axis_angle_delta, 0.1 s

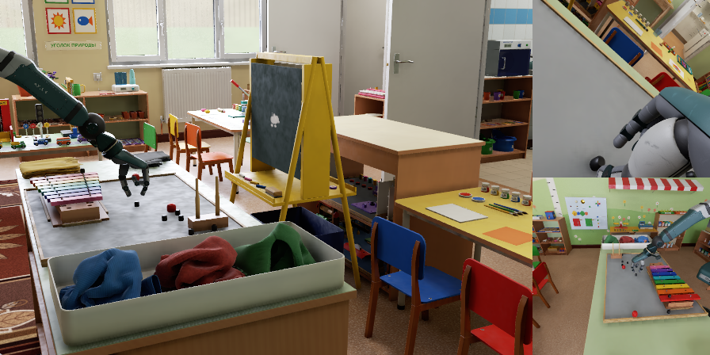R 373 532 57, 0 0 -100, 51 86 0, 14, tips 15 26 124, 15 67 126, 7 43 74. Base. Camera 1766 -511 534, -62 74 -25, 76 64 0

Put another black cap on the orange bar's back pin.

position: 0.1 0.0 -2.0; rotation: 0.15 0.77 0.62 0.2; gripper: 1.5; thumb: 0.0 -0.1 0.0; index: 0.0 0.1 0.0; middle: 0.0 0.0 0.0
base: 0.0 0.0 0.0
